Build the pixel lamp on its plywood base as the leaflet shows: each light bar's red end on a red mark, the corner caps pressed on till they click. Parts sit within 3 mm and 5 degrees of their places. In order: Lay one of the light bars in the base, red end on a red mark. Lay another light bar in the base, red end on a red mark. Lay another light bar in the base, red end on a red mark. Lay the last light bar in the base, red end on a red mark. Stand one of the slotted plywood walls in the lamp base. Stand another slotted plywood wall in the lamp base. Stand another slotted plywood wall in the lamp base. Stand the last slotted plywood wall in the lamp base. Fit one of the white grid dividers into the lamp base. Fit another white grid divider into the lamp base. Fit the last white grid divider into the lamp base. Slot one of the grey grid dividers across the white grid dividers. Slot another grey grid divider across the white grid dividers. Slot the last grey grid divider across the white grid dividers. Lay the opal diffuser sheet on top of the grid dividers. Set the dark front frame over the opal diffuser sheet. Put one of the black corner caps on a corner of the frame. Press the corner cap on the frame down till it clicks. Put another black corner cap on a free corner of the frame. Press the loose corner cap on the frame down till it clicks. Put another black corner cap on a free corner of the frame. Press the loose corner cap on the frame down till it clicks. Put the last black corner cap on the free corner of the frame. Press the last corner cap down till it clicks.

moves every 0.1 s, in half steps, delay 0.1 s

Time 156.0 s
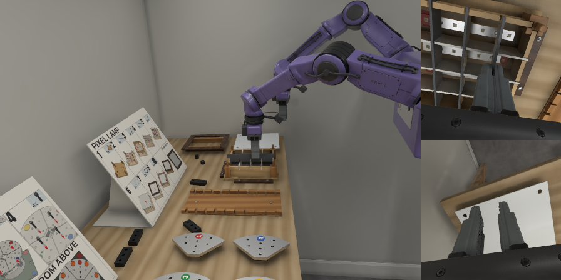C519 R574605595500600500467500406023e639502573 L533618523499600500483500401002e580530461

L500518500
L501518498
L500512500
L500510500
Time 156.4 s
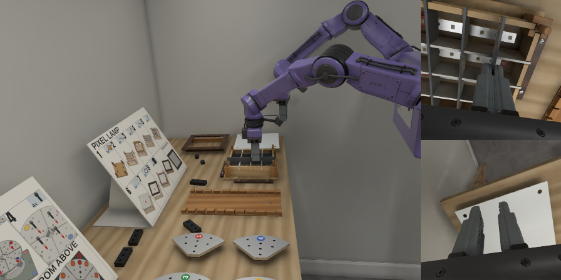C519 R574605595500600500467500406023e639502573 L533621523500600500483500401002e579532462

L500510500
hold
hold
hold
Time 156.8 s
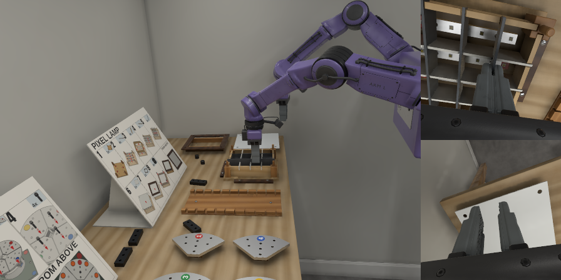C519 R574605595500600500467500406023e639502573 L533622523500600500483500401002e579533462

hold
L501506498
L500512500
L500518500
L500516500
hold
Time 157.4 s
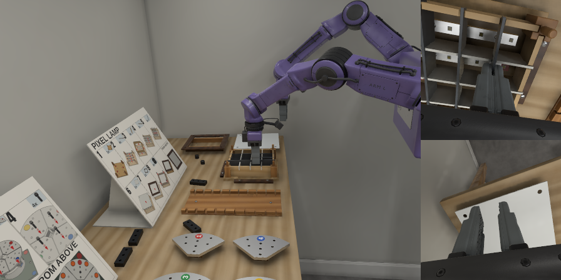C519 R574605595500600500467500406023e639502573 L533624523500600500483500401002e579534462

hold
hold
L500500500500500500510
hold
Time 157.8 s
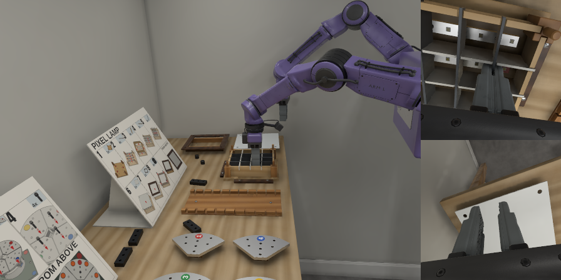C519 R574605595500600500467500406023e639502573 L533625523500600500483500401002e579534462

hold
hold
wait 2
R497504500504490508491 L500482500
R493508502509480515500 L500460497
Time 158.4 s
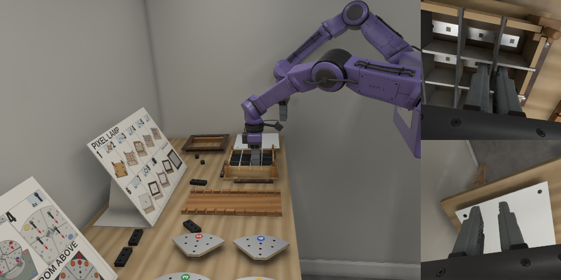C519 R574605595500600500467500406023e639502573 L533625523500600500483500401012e579534463

R490514502514464527500 L504430485
R487518503519450533500 L512412466
R483518502526440541500 L523422434
R482518501530436542500 L533446401e510392424
